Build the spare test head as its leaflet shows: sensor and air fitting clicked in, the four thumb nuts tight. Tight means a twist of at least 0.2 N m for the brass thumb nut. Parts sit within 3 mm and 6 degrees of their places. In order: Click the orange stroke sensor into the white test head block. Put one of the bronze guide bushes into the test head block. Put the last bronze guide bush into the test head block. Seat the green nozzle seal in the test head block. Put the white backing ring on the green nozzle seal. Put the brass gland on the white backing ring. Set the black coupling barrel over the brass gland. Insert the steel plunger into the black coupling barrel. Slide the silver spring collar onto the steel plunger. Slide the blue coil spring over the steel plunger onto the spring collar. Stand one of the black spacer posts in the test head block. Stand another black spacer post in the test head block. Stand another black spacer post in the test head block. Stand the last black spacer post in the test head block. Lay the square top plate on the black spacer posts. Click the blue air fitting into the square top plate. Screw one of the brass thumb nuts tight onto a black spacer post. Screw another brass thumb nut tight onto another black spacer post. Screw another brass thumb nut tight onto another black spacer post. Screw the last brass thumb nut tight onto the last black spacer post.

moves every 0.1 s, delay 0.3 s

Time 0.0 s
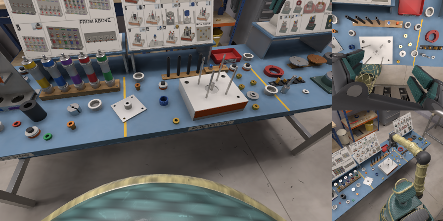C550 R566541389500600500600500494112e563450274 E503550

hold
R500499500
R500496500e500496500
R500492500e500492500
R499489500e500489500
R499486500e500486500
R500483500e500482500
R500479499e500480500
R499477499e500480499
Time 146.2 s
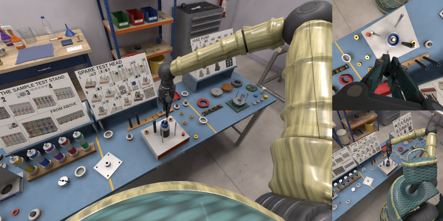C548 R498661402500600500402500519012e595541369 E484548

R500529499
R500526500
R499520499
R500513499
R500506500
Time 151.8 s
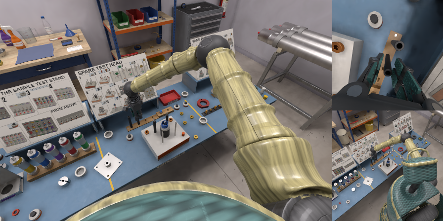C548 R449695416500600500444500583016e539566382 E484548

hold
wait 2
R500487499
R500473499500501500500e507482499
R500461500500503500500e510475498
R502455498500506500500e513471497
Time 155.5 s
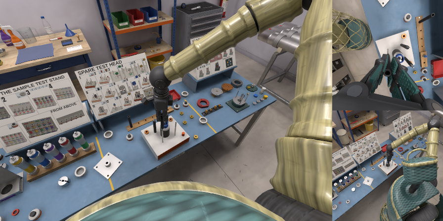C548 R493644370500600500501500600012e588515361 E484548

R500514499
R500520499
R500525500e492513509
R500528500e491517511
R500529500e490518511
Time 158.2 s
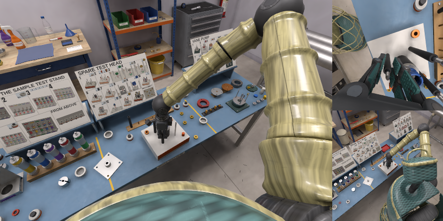C548 R493676370500600500501500600022e577533372 E484548

R477466516500517500500e491482495
R466479523500517500500e477492502
R459490527500516499500e467502508
R457501530499515500500
R457507531500513500500
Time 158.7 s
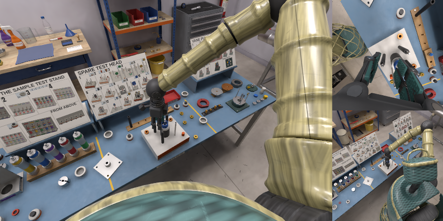C548 R483658377500600501526500597046e575523369 E484548

R457511530501512500500e458515510
R456512529501512501500e459520510
R456513529501512501500e460521508
R457514529501512501500e459523507
R458518529501512500500e459524505
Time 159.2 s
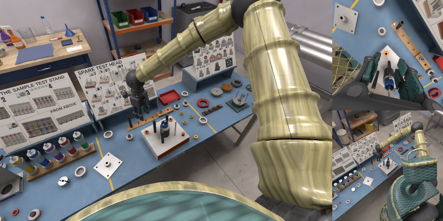C548 R459661393501600499550500587046e553531375 E484548

R461520527501512500500e460526504
R472524519501511501500e470525503
R484525511502510501500e480520502
R495520505
R500513501501502501500
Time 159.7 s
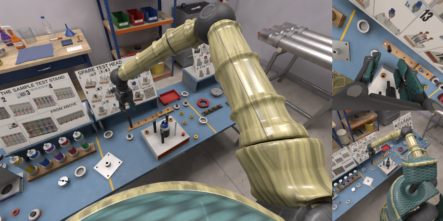C548 R439671407501600499568500573046e532545378 E484548

R501508500
R500504500
hold
hold
hold
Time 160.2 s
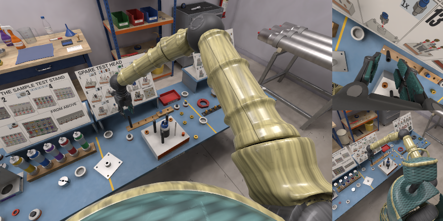C548 R437678409500600500572500569046e529549378 E484548

R500510501500500500486
R500521502
R500526501
R500526501e494519502
R500523500e495519502
R501519499e496514501
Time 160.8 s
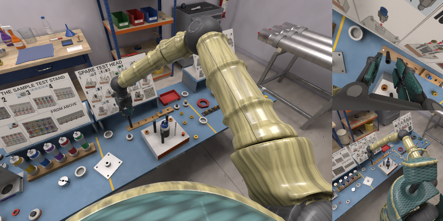C548 R437684409500600500572500569032e527554379 E484548

R500512500e497507500
R500508499e498504500
R500504500e499502500
R500502500e499502500
R500501500e500501500
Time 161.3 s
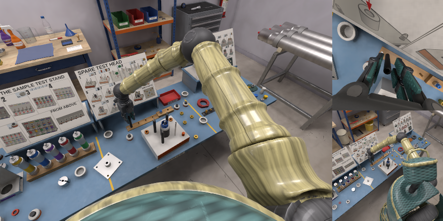C548 R437694409500600500572500569032e525560379 E484548

Re500500500
hold
R500500499500500499474
hold
hold
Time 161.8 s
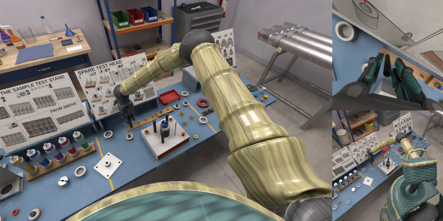C548 R437695409500600500572500569032e525561379 E484548

hold
hold
hold
R499487500
R500474500500499500500e509484500
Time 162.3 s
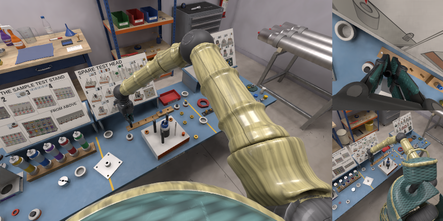C548 R437695409501600500572500569011e524561379 E484548

R507464500500496500500e518477500
R516461501500493500500e525474500
R525461502500492500500
R533462503499493500500
R538464501499492500500
